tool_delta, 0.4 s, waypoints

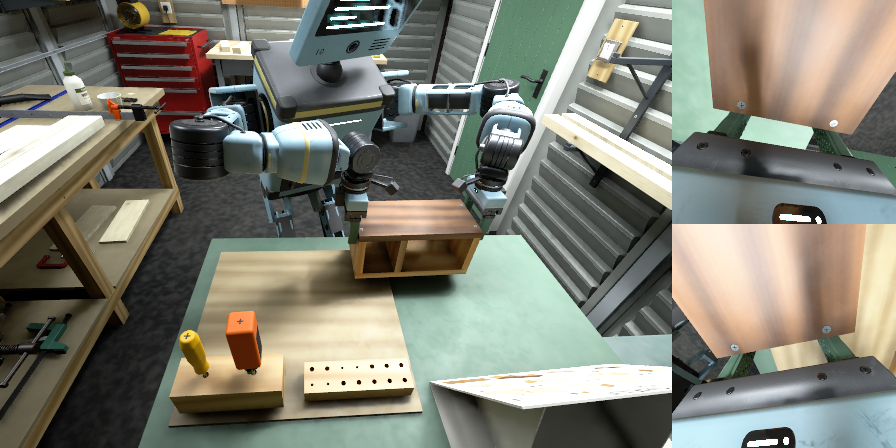R 59 509 623, -2 100 1, 8 1 -100, 80. L 380 507 650, 0 100 1, -9 -1 100, 80. Base. Camera 1461, 3 63 78, 100 -4 0

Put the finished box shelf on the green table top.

R604497494499502496500 L418497497500500497500 B500500500
